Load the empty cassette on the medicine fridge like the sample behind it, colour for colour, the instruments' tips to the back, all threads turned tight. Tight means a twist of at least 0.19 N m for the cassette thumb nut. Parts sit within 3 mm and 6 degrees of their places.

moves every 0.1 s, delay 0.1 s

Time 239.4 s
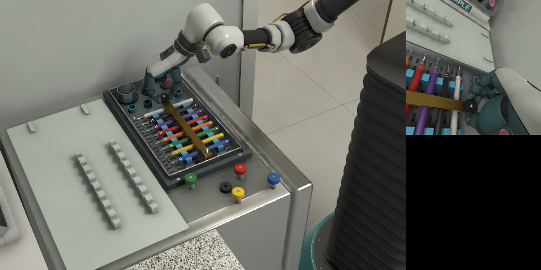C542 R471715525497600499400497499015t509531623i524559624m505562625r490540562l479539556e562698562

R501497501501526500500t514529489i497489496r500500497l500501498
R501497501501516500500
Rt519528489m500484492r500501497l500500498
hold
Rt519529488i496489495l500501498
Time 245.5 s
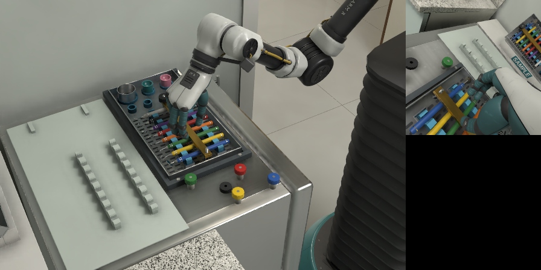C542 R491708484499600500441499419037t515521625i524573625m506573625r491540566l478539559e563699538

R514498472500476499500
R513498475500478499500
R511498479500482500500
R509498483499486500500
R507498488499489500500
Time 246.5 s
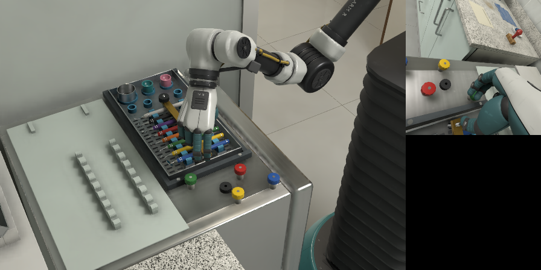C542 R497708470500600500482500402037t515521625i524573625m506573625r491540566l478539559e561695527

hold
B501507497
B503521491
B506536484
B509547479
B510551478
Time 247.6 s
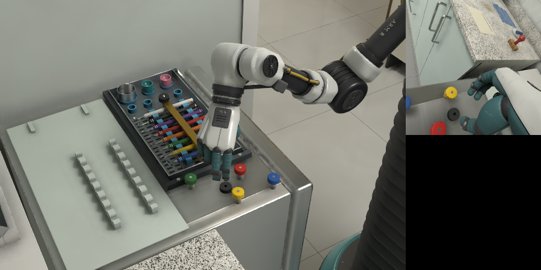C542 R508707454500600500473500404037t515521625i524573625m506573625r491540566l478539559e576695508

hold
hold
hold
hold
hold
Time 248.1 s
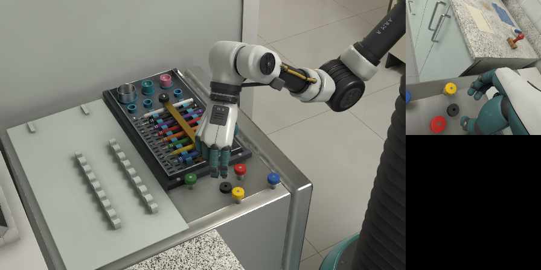C542 R507708456500600500473500404037t515521625i524573625m506573625r491540566l478539559e576695508

hold
hold
hold
R502508499
R503518499
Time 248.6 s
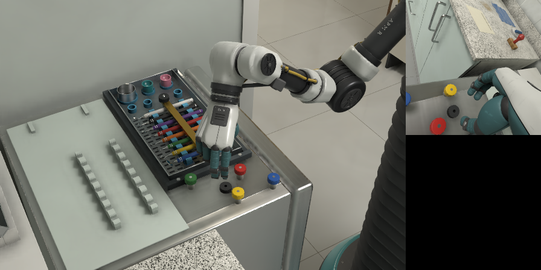C542 R507708456500600500473500404037t515521625i524573625m506573625r491540566l478539559e577695508

R504526500
R504529500t500506500i500496500m500495500
R503525499
R502519499t500506500i500496500m500495500
R501509500t500505500i500496500m500495500
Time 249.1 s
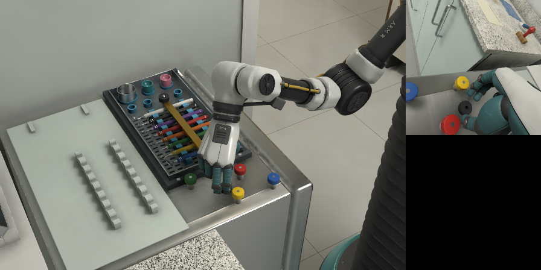C542 R508722456500600500473500404028t515526625i524569625m506568625r491540566l478539559e581699510

Rt500505500i500496500m500495500
Rt500505500i500496500m500495500
Rt500506500i500496501m500495500
Rt500502499i500496500m500500499
Rt499504499i500499500m500498499
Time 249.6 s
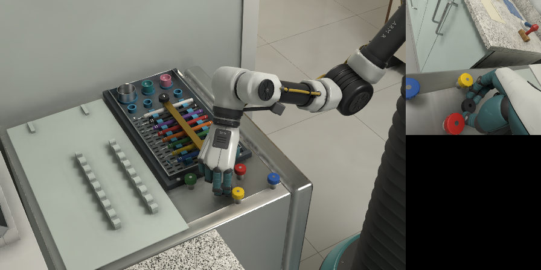C542 R508723456500600500473500404020t516529625i524564626m506562626r491540566l478539559e581699510

R502499499t500509498i499498499m500496499
R502492499t500514497i499496499m500494499r500500497l501500498
R501484500t501515496i499494498m500493498
R501474500r500500497l501500497
R501470501t501513496m499493497r500500497
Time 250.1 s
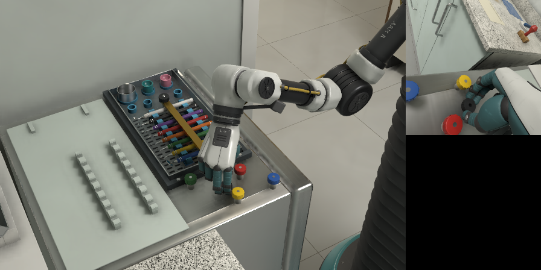C542 R508719456500600500473500404017t515531625i524564626m507562626r491540563l479539557e580698509

R498471506l500500498
R494475514500499500500r499500497l500500498
R488483526500498500500
R484491535499497500500r500501497l500501498
R484497537
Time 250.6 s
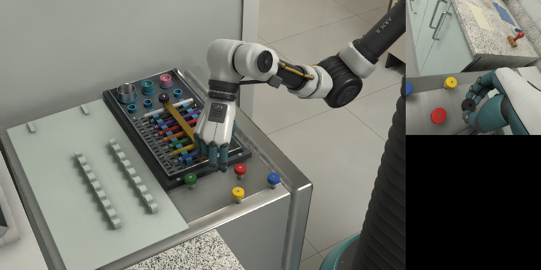C542 R504708464500600500474500403017t516531625i524564625m506562626r490540559l479540554e572694519

R486498534499498500500r500501498l500501498
R490500523
R495502513500499501500
R499501505r500501499l500501499
hold
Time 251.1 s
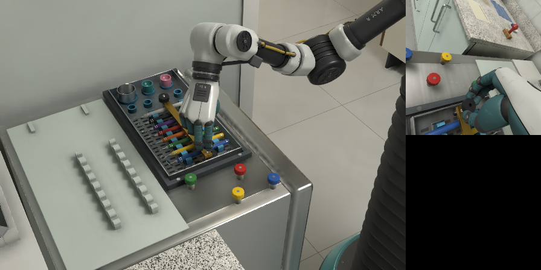C542 R498709477499600499477499403017t516531625i524564625m506562626r490541557l478541552e569691530

R501499500
Rr499502499
hold
R501501500
R502504499
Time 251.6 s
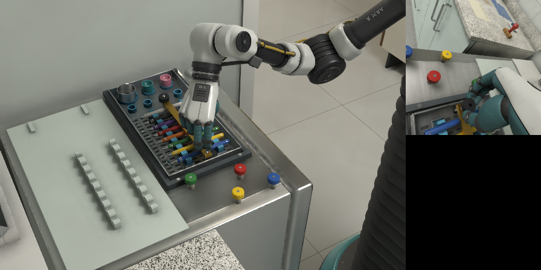C542 R498709477499600499477499403017t516531625i524564625m506562626r490543556l478542551e569691530

R502505499
R502504500
hold
R501499500
hold
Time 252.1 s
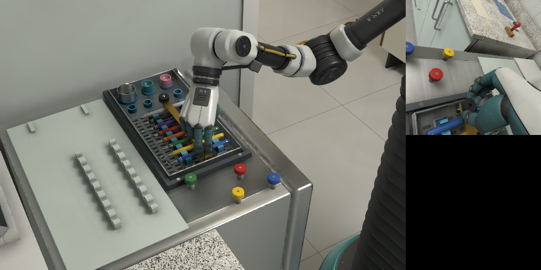C542 R498712477499600499477499403017t516531625i524564625m506562626r490543556l478542551e570692530

hold
R502501499
R502504499
R502503500500502500500
R501500500500507500500
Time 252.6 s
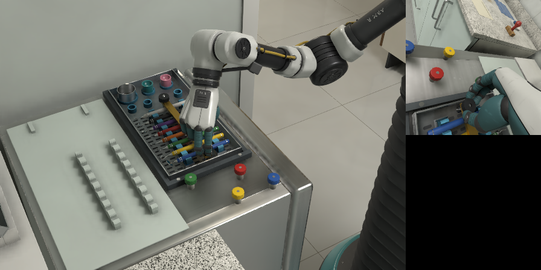C542 R498713477499600499476498403017t515531625i524564625m506562626r490543556l478542551e570692530

R502499500500526500500
R503499499500545500500t500512497i499493498
R503499499500554500500
R502499499500554500500
R502499499501553500500
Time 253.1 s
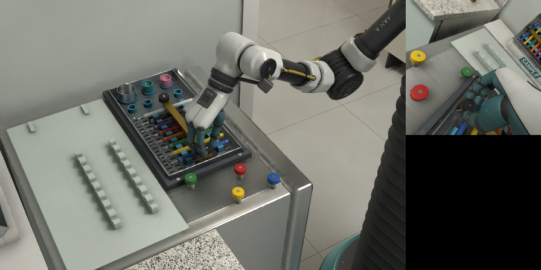C542 R498713477499600499417499444017t514530625i524563625m506562626r490543556l478542551e582701521

R502499499501553500500
R502499498501555500500
R502499498501557500500t503513496i499494498
R502499498501557500500
R502499498501558500500
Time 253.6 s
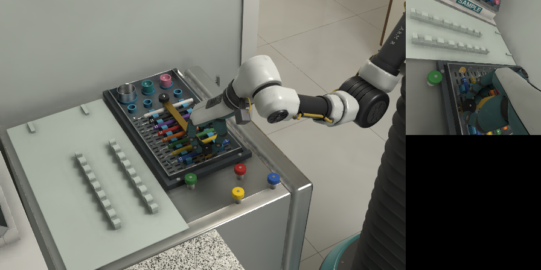C542 R499713477499600500408499539017t514531624i524563625m506562626r490543556l478542551e588699496

R501499497501559500500
R500499497501558500500
R501498498501547500500
R501498498501528500500
R501498499500513500500
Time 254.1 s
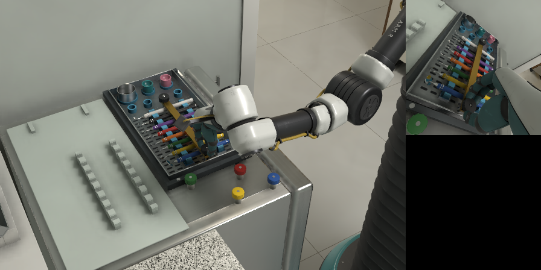C542 R498713476500600502470498595017t514531624i524564625m506563626r490543556l478542551e577684485

Rt503512497
hold
hold
R500498500501498500500t502508498i499495499m500495498
R499498501502493500500t501502500i500499500m500498500
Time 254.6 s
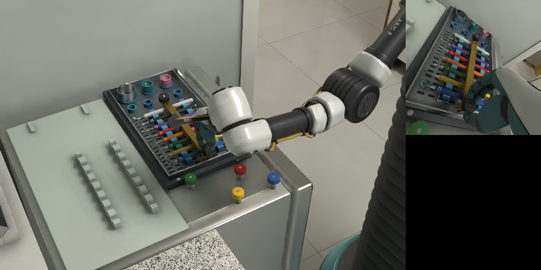C542 R498713476500600502473498596018t514530624i524564625m506562626r490543556l478542551e576684485

R500499500501475501500t500499500i500502500m500501500
R500499500500456501500t500497500i500504500m500504500
R501499500500446500500
R501498501500444500500i500501500
R502498501500444501500i500499500
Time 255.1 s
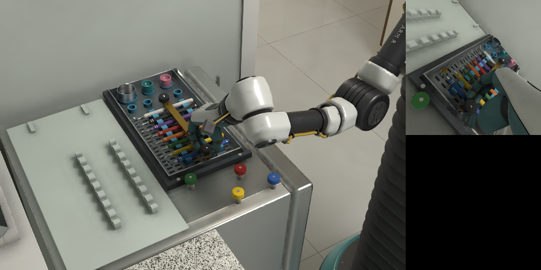C542 R498713476498600502416498554025t515526625i524567625m506566626r490543556l478542551e587697493

R502498500500445501500
R501498500500446501500t500501499
R501498500500447500500m500501500r500499502l500499501
R501498500500447500500
R501498500499448500500l500500501
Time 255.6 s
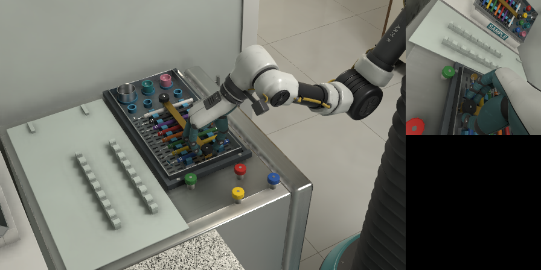C542 R498713476496600500409497460025t515526624i524566625m506567626r490542557l478541552e585703516

R502499500499449499500r500500501l501500502
R502498500499448499500t499501500
R501498500500448499500
R500498500500446499500
R500498500499446499500
